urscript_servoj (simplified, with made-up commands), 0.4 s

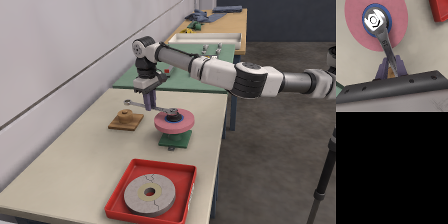R joints -27 101 86 57 -96 -100 -3, 893 -19 991, 0 3 -100, 47 88 2, 21. Torso joints 598. Base. Camera 700 853 1467, 13 -86 -50, -99 -11 -7
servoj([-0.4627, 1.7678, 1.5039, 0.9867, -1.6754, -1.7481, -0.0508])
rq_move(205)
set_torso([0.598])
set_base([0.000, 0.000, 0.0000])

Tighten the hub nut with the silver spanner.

servoj([-0.4630, 1.7607, 1.4852, 1.0239, -1.6873, -1.7435, 0.0034])
rq_move(254)
set_base([0.000, 0.000, -0.0004])
